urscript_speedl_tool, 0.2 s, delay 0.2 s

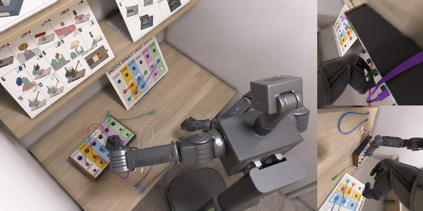R 206 1207 621, -59 36 73, -79 -4 -62, 12, tips 14 22 90, 14 57 92, 6 37 62, -9 33 56, -18 33 50. L -214 1312 535, -93 33 19, -21 -3 -98, 0, tips 13 -30 90, 15 -48 92, 6 -38 53, -9 -35 47, -18 -35 42. Base. Camera 2187, 5 86 51, 100 -6 0

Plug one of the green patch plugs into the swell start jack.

speedl(in_tool([0.000, -0.002, -0.002, 0.00, 0.00, 0.00]), a=5) # right
rq_move(216) # right
set_thumb([0.000, 0.000, 0.000]) # right
set_index([0.000, 0.000, 0.000]) # right
set_middle([0.000, 0.000, 0.000]) # right
set_ring([0.000, 0.000, 0.000]) # right
set_little([0.000, 0.000, 0.000]) # right
speedl(in_tool([0.005, -0.001, 0.001, -0.01, -0.03, 0.02]), a=5) # left
rq_move(255) # left
set_thumb([0.000, 0.000, 0.000]) # left
set_index([0.000, 0.000, 0.000]) # left
set_middle([0.000, 0.000, 0.000]) # left
set_ring([0.000, 0.000, 0.000]) # left
set_little([0.000, 0.000, 0.000]) # left
set_base([0.000, 0.000, 0.00])
